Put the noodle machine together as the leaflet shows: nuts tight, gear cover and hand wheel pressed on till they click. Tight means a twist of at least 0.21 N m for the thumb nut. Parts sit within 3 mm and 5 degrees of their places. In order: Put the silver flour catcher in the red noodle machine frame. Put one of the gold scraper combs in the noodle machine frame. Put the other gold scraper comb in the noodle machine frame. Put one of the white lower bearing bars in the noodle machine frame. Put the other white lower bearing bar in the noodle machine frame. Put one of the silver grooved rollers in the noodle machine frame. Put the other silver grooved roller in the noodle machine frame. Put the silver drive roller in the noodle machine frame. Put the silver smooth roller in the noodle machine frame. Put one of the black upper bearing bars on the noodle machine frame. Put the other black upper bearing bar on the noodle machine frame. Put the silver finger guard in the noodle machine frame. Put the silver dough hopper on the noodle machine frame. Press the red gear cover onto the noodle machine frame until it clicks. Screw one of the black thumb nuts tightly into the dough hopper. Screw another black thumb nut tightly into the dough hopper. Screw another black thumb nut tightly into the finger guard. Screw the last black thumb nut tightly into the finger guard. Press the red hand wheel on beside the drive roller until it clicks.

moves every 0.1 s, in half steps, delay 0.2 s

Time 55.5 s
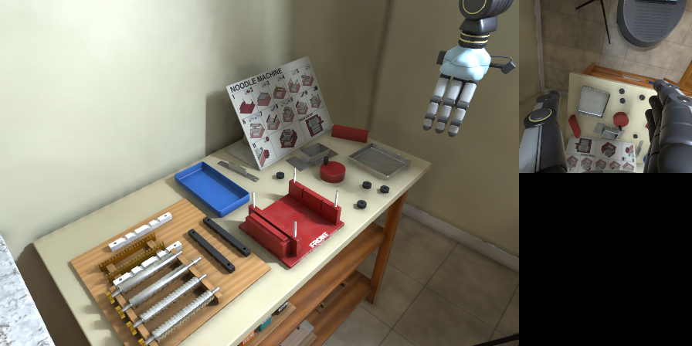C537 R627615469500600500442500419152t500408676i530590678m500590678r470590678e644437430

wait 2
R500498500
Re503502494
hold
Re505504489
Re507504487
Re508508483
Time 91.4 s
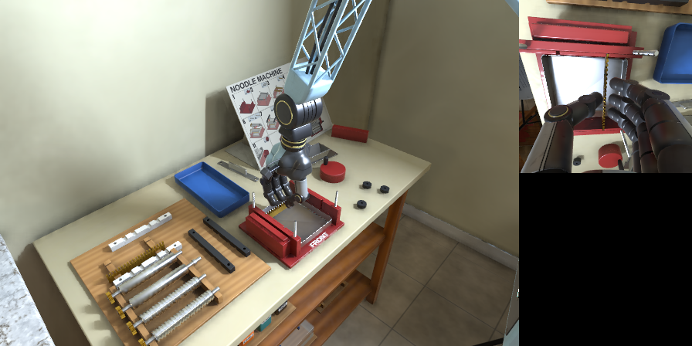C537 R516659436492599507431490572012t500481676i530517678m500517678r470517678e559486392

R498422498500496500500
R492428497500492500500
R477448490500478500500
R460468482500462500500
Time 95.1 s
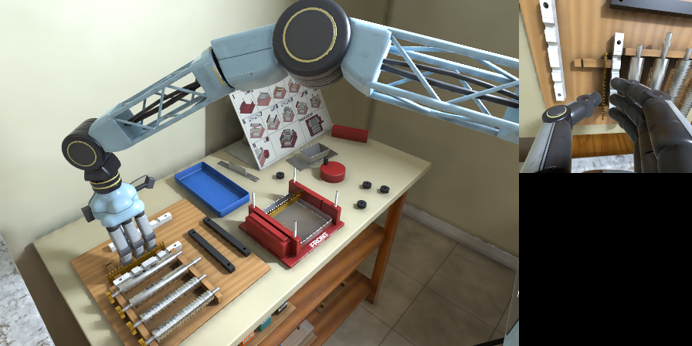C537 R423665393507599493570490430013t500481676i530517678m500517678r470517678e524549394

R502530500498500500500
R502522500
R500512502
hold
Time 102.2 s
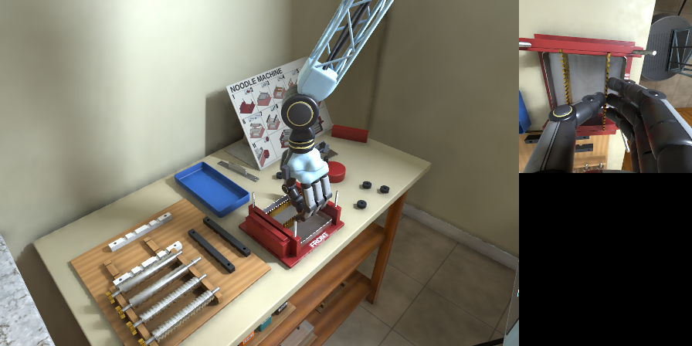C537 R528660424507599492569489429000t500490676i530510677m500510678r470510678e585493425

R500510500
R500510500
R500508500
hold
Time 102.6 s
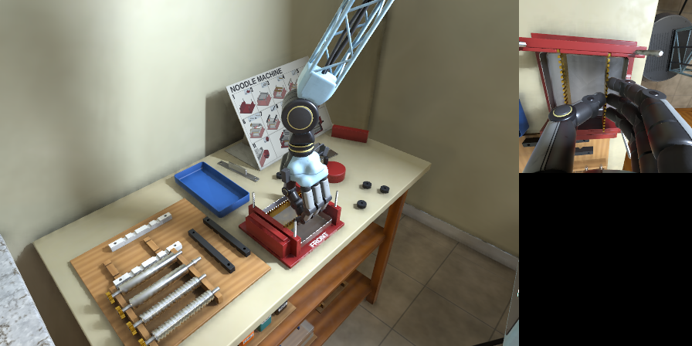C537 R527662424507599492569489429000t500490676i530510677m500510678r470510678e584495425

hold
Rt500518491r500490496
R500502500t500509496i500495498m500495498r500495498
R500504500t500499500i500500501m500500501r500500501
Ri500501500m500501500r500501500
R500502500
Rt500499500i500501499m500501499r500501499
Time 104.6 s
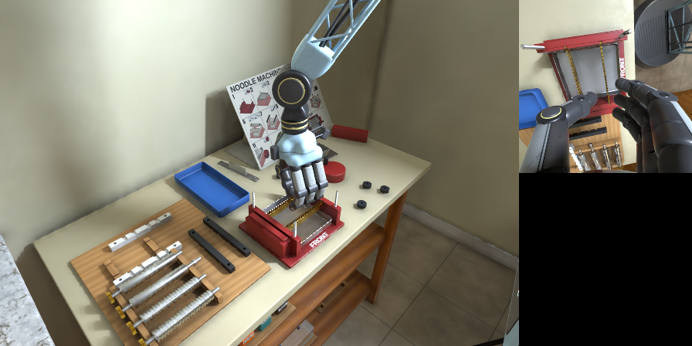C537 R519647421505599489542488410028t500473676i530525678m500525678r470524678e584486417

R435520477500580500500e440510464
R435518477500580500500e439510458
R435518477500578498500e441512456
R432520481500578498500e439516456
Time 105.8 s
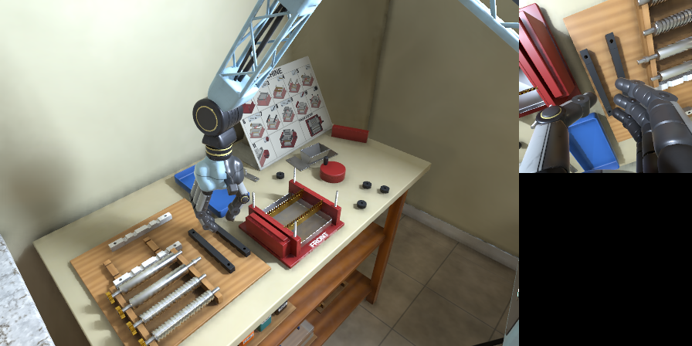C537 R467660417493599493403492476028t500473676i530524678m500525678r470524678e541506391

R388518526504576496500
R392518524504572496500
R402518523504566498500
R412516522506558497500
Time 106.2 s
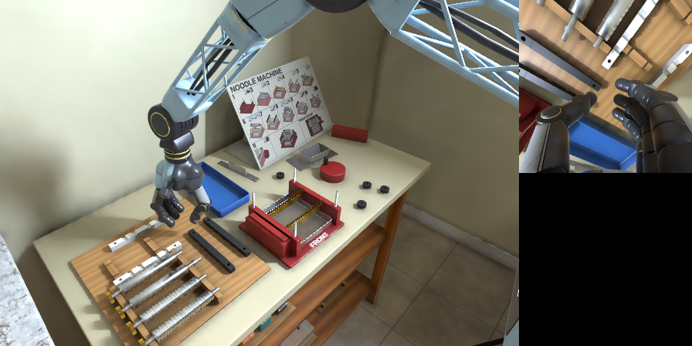C537 R443664422495600497406496533028t500473676i530524678m500525678r470524678e526525381

R429512518504546498500
R451510511504534500500
R473506511502520502500
R488502505502508502500
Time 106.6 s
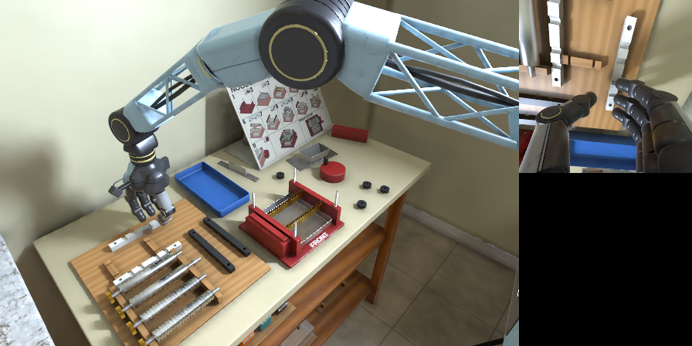C537 R426667426498600501426498567028t500473676i530524678m500525678r470524678e518545377

hold
hold
hold
hold
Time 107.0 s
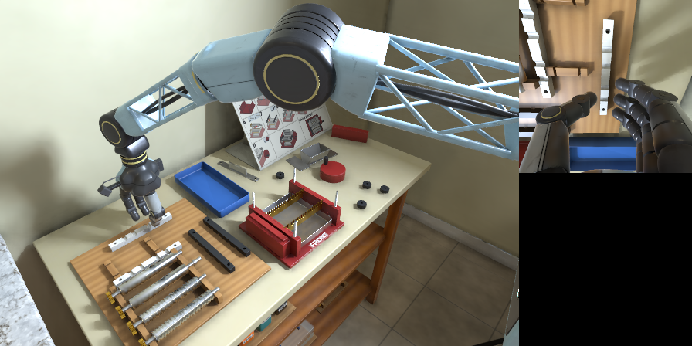C537 R423667427498600503430496572028t500473676i530524678m500525678r470524678e518547377

hold
R500506500
R500514500
R502524502
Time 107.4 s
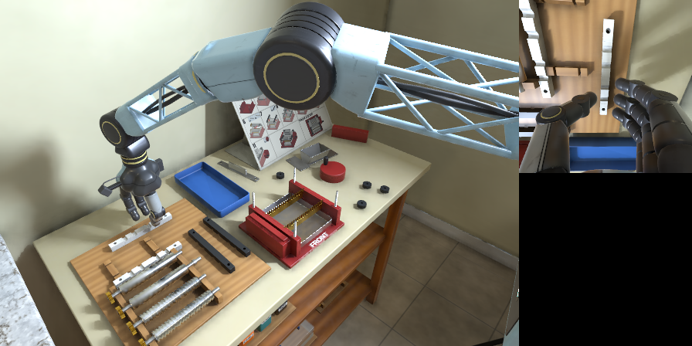C537 R423668427497600503430496571028t500473676i530524678m500525678r470524678e518547377

R502528502
R502524502
R500514500
R500504500
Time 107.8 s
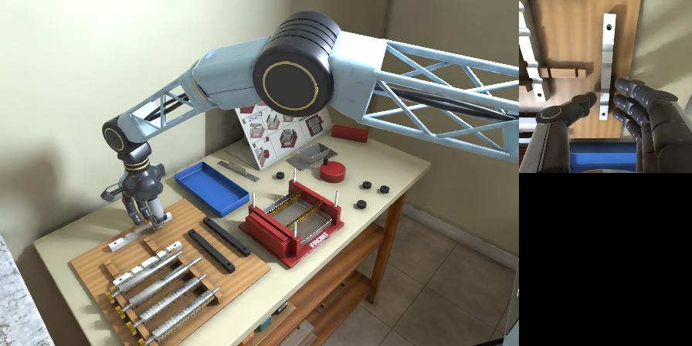C537 R424673427498600503430496571028t500473676i530524678m500525678r470524678e517551378

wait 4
R500500500t500504500i500497500m500496500r500497500
R500502500t500505500i500496500m500495500r500495500
Rt500505500i500496500m500495500
R500498500t500505500i500496500m500495500r500495500
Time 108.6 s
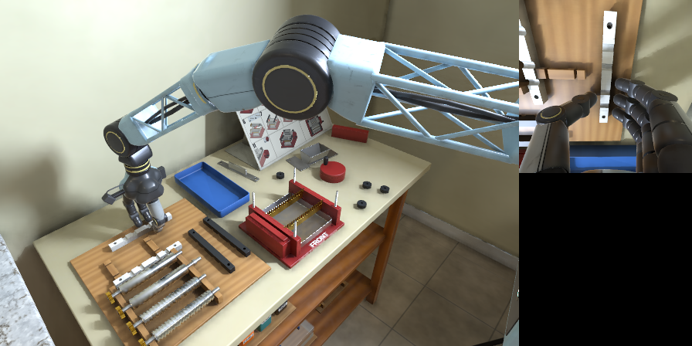C537 R424674427497600503430496571025t500475676i530523678m500523678r470523678e517551378

Rt500505500i500496500m500495500r500495500
Rt500505500i500496500m500495500r500495500
Rt500505500i500496500m500495500r500495500
Rt500500499i500496501m500500499r500499500
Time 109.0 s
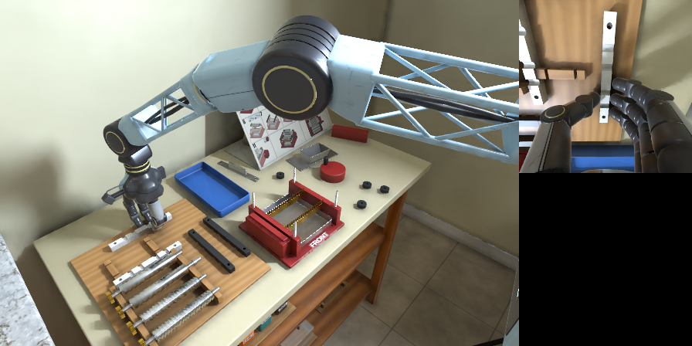C537 R424674427497600503430496571014t500480676i530518678m500517678r470517678e517551378

Rt500504499i500499500m500498499r500498499
Rt500510496i500497498m500495498r500495498
R502498500t500516494i500494497m500492498r500492497
R502492500500498500500t500518493i500492497m500491497r500491497
R512480499500492500500m500490497
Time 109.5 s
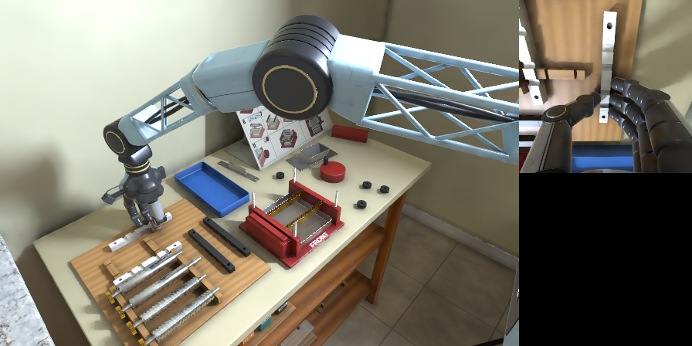C537 R424674427497600503430496571012t500481676i530517678m500516678r470516678e517551378

R526470499500486500500t500516493
R548460499500474500500
R568454497500460500500
R588452497500450500500
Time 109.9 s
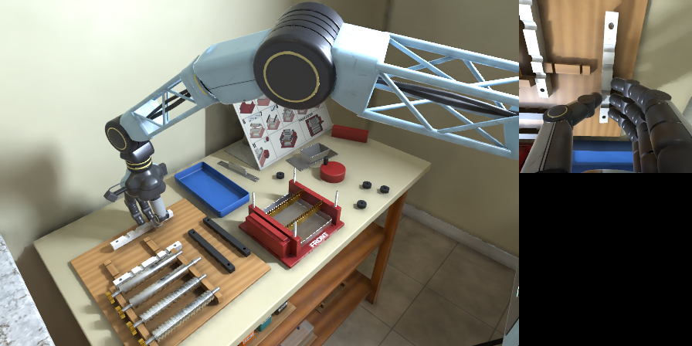C537 R427669427497600503425496566010t500482676i530517678m500516678r470516678e520540378

R600454495500444500500
R606456495500440500500
R608456494500438498500e565400523
R608454494500438498500e567408525
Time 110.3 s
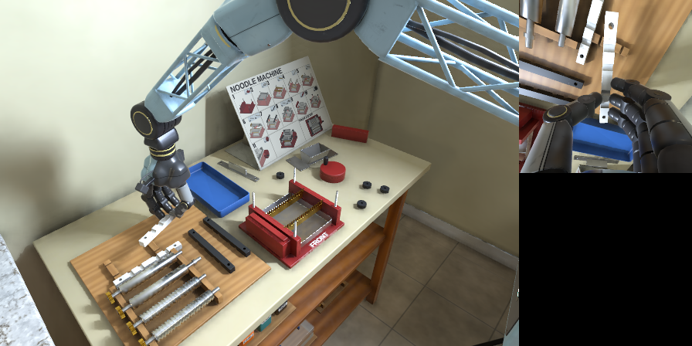C537 R443661426495600502408495538010t500482676i530517678m500516678r470516678e528521380

R608454494498438498500
R610456496498438498500
R610456496500438498500
R608456494500438498500
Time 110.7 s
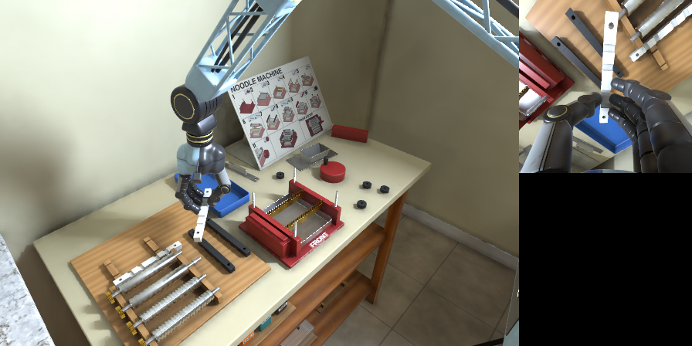C537 R469650424494600500401494487010t500482676i530517678m500516678r470516678e547495387

R604460495500440496500
R592474498500448496500
R574488498500458498500
R550504499498472498500
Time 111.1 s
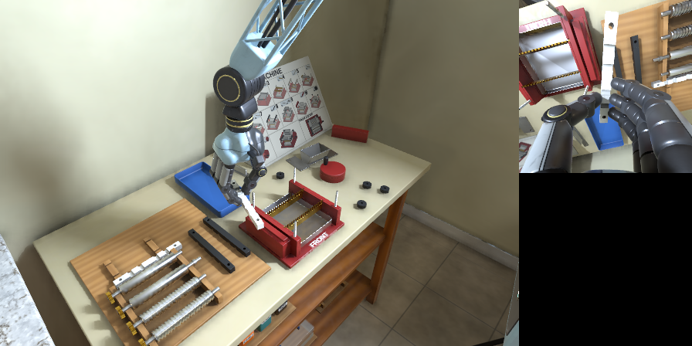C537 R492641423495600499416495445010t500482676i530517678m500516678r470516678e564482392

R528514499498484498500
R512514501500492498500
R504508500500498498500
R500502500
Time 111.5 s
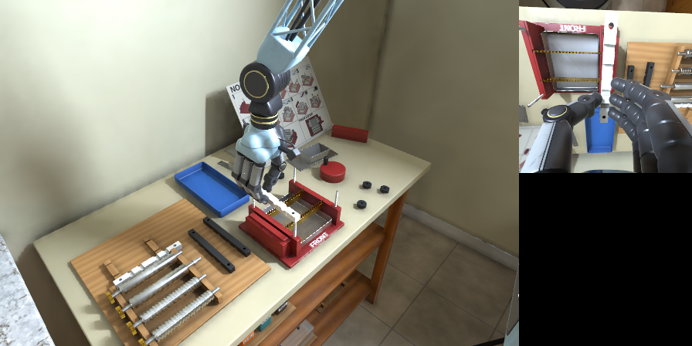C537 R501642422496600497428495431010t500482676i530517678m500516678r470516678e568481395

R500502502t500515494i500491496m500490496
hold
hold
hold
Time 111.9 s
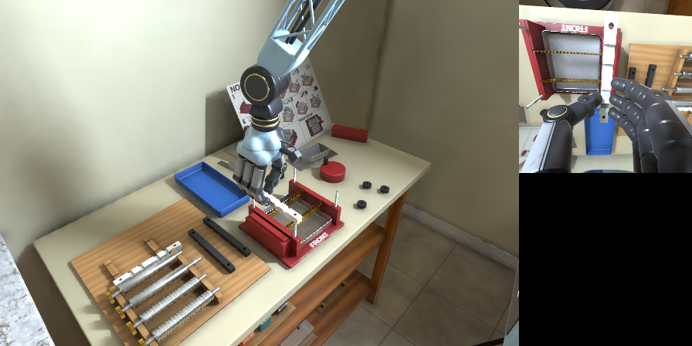C537 R501643422496600497428495431010t500482676i530517678m500516678r470516678e568481395

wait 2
R500500500
R500502500498498502500
R500506500496498502500
R502506502
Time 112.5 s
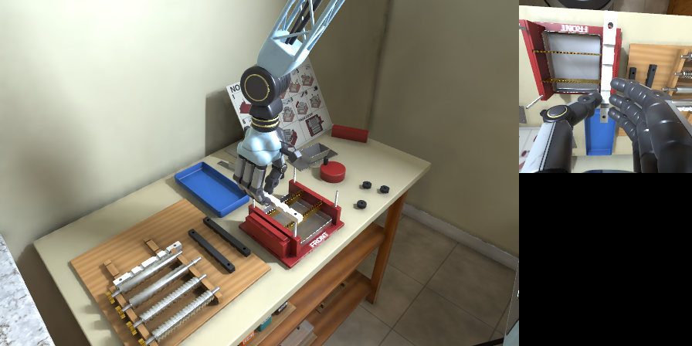C537 R501643422496600497429495430010t500482676i530516677m500516678r470516678e568481396

R500506500
R500508498
R500510500
R500512502
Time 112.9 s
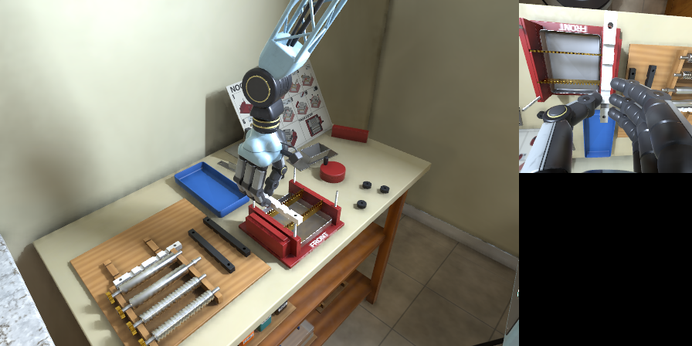C537 R501645422495600495429493430010t500482676i530516677m500516678r470516678e568483398

R500512500
R500510500
R500510500
R500512500
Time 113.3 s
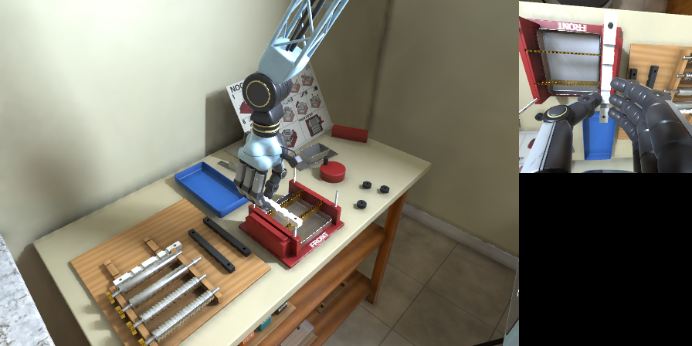C537 R501648422495600495429493430010t500482676i530516677m500516678r470516678e567484398

R502512500
R500510500
R500510500
R500510500
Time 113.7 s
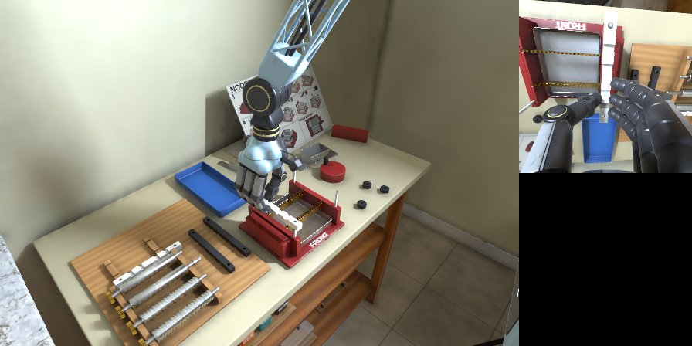C537 R501650422495600495429493430010t500482676i530516677m500516678r470516678e565486399

R500512500r500490496
R500512500
R500512500
R500510500
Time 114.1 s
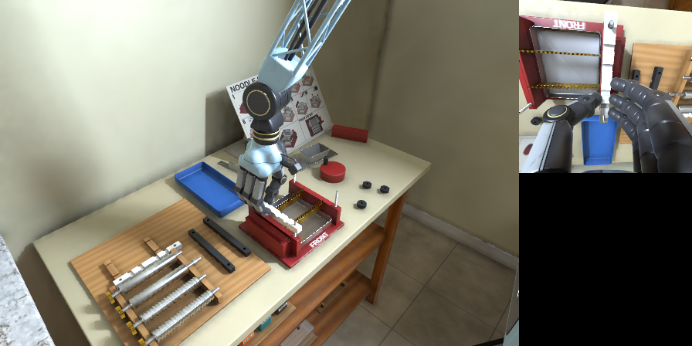C537 R501653422495600495429493430010t500482676i530516677m500516678r470516678e564487400

R502510500
R502510500
R500512500
R500512500
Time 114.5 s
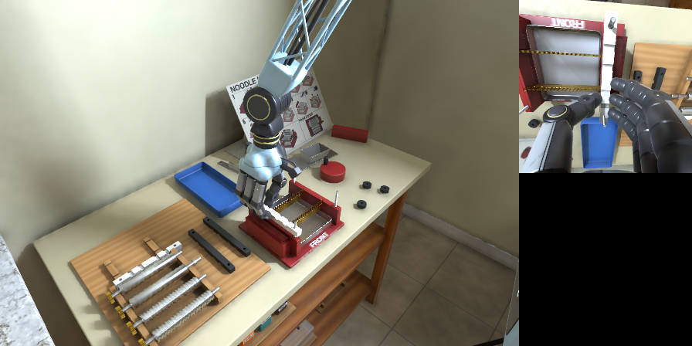C537 R501655422495600495429493430010t500482676i530516677m500516678r470516678e563488401

R500510500
R500510498
R500508498
R500504500
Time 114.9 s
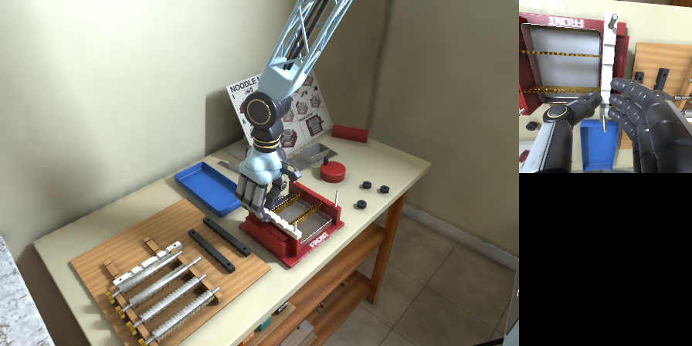C537 R501658422495600495429493430010t500482676i530516677m500516678r470516678e562490402

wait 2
R500502500t500511496i500494498m500493498r500493498
Rt500503499i500498499m500498499r500498499
Rt500499500i500501500m500501500r500501500
hold
Rt500499500i500501500m500501500r500501500
R500500500i500501500m500501500r500501500
R500496500t500497500i500504500m500503500r500503500
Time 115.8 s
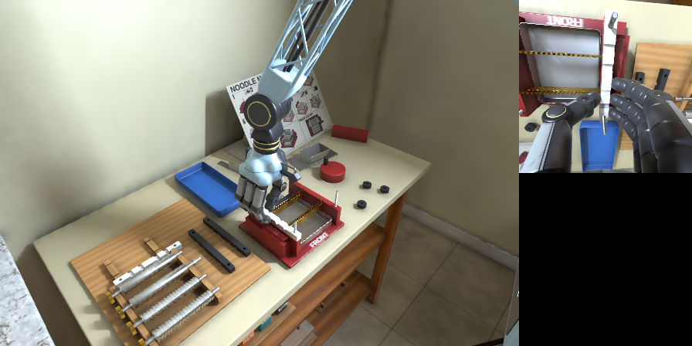C537 R501658422495600495429493430014t500480676i530518678m500518678r470517678e562490402

R500488500t500492500i500507500m500507500r500507500
R498474498500502500500
R491464495500504500500t500495500
R473462489500514500500i500501501
R452468483500526500500
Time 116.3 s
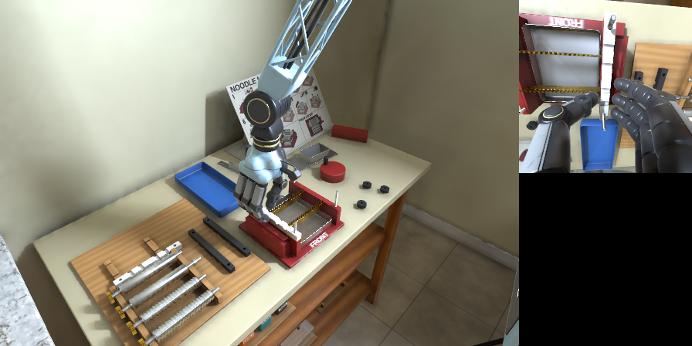C537 R501654422495600496428493431027t500474676i530524678m500524678r470523678e563488400

R425484474500542502500i500499500
R404500464500554502500e434522433
R389512458500562502500e417536422
R380518453502566502500e415546419
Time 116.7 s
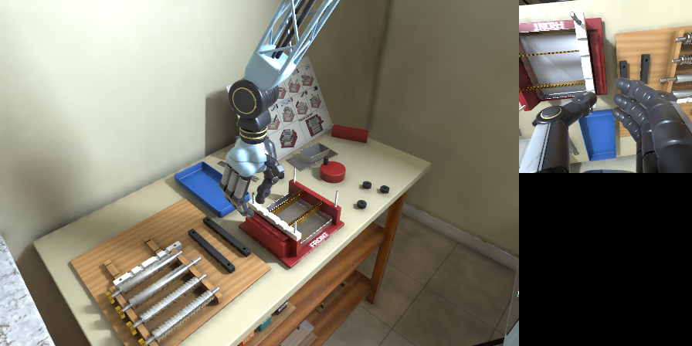C537 R489649418493600497414493450029t500473676i530525678m500525678r470524678e555489390

R380520454502570502500e417552418
R378520455500570504500e421560416
R378520453500568504500e427566415
R378520455502568504500e431574417
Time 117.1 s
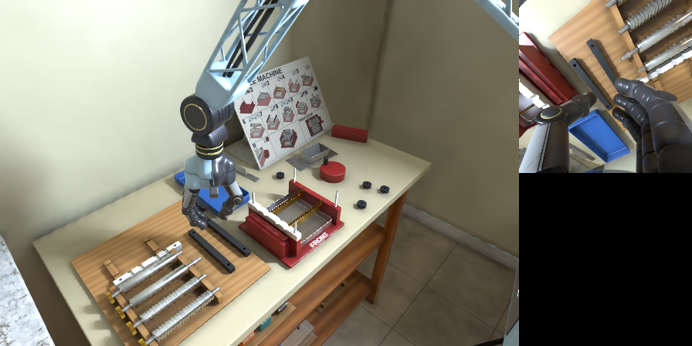C537 R464653409493600501400493497029t500473676i530524678m500525678r470524678e538500373

R381520456502566504500e435580422
R385524458500564504500e440590430
R401530462500556504500
R420534470500544504500
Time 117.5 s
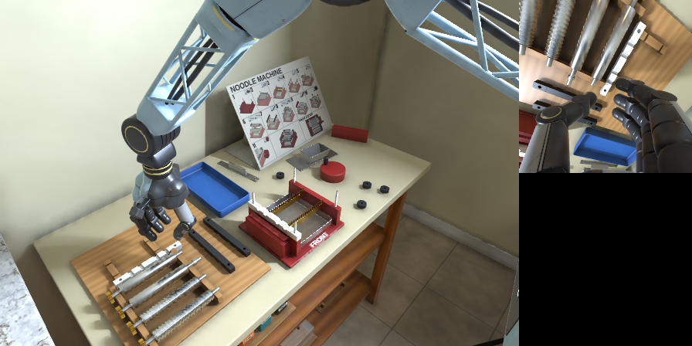C537 R438657399493600505411491545029t500473676i530524678m500525678r470524678e523517357

R448532483500530504500
R473530493500516504500
R490520499
R498510500500502502500
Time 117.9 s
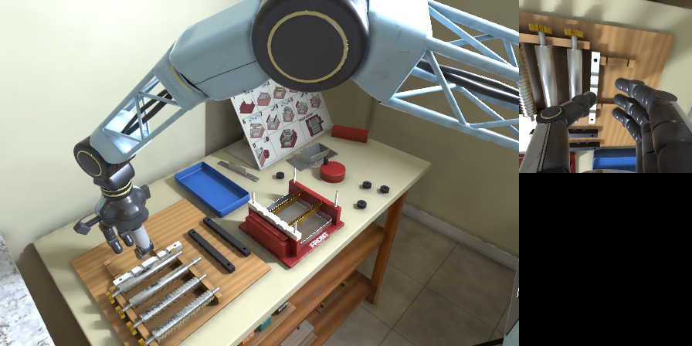C537 R423664393493600507428490569029t500473676i530524678m500525678r470524678e517532351

hold
hold
hold
hold
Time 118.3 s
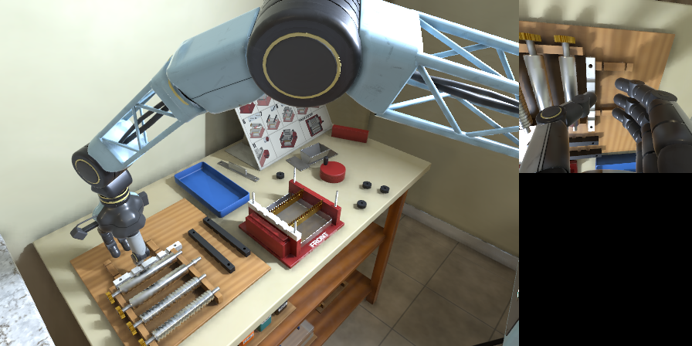C537 R422666393492599507429490570029t500473676i530524678m500525678r470524678e517533351

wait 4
R500498502
hold
hold
R500500500
hold
R507502507
R516502516
R527504529
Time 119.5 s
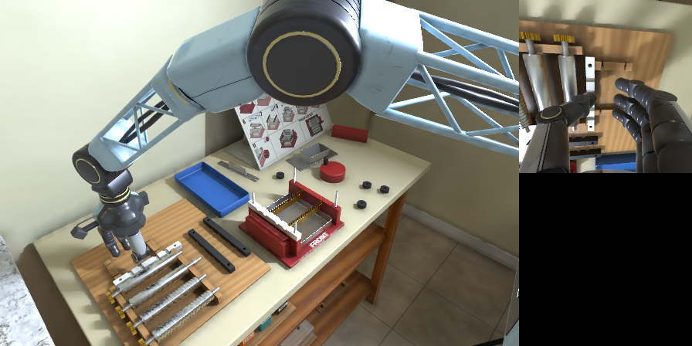C537 R422666394492599507429489570029t500473676i530524678m500525678r470524678e517533351

R532506535
R527512531
R518518520
R504518504
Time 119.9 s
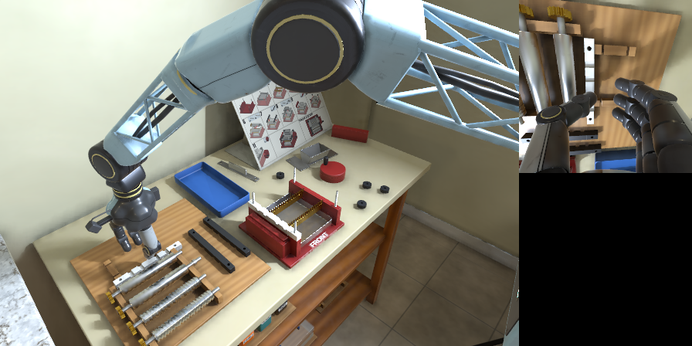C537 R428668400492599507430489570029t500473676i530524678m500525678r470524678e518530355

R493510491
R484508482
R477508476502500500500
R473508473
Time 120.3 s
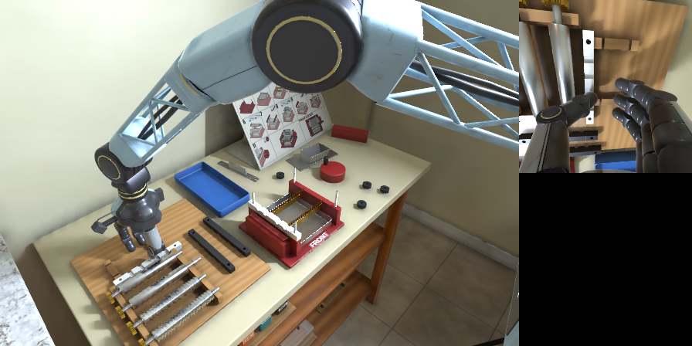C537 R428669400492599507429490570027t500474675i530524678m500525678r470524678e517532355

R473508471
R475508473
R475506473t500497501
R473506473
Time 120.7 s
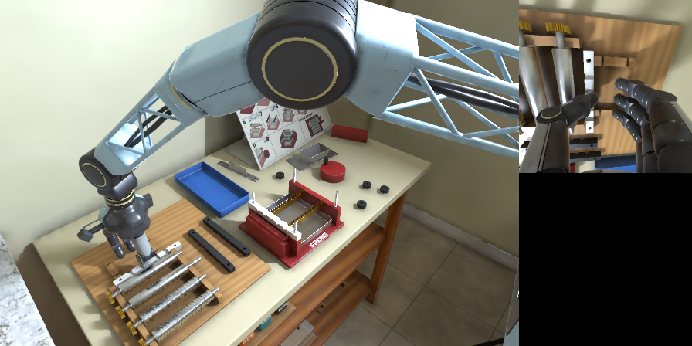C537 R422670394493599508429490570026t500475675i530524678m500525678r470524678e516535352

R475506473
R475506473t500496502
R475506473
R473506473t500495502
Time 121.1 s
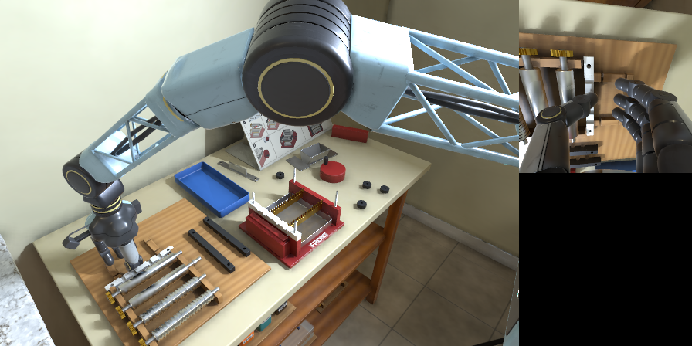C537 R417669389493599508429490570027t500475675i530524678m500525678r470524678e514539349

R475506475
R480500478
R484492480
R484482482
